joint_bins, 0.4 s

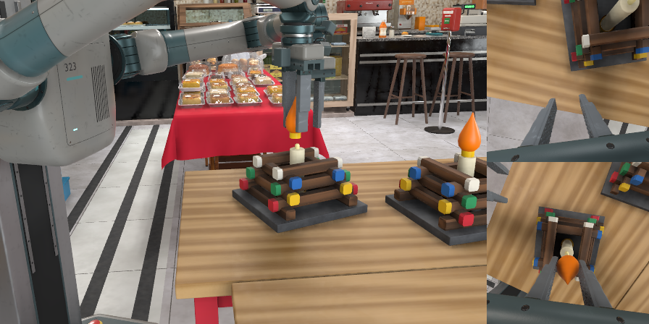R joints 117 6 -107 86 -61 79 32, 586 55 987, -1 0 -100, 65 -76 0, 40. L joints 98 48 -87 106 98 -97 10, 582 266 938, 0 0 -100, -76 -65 0, 46. Torso joints 593. Base. Camera 746 -917 1213, -26 92 -30, 96 27 -2

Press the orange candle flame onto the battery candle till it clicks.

126 126 127 126 126 127 128 60 128 128 128 128 128 128 128 91 128 128 128 128
